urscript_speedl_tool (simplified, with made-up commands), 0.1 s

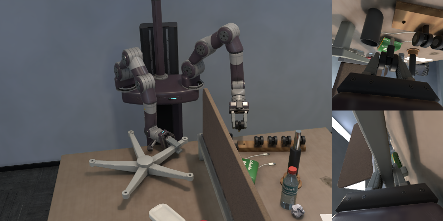R 7 1086 1550, 63 0 -78, 16 98 13, 31. L 316 1002 1599, -6 64 -77, 100 -1 -9, 46. Base. Camera 1146, -2 49 87, 100 5 0

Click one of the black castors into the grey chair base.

right: speedl(in_tool([0.043, -0.006, 0.118, 0.13, 0.60, 0.03]), a=5)
right: rq_move(200)
left: speedl(in_tool([-0.078, -0.182, -0.047, 0.16, -0.05, 0.16]), a=5)
left: rq_move(159)
set_base([0.000, 0.000, 0.00])
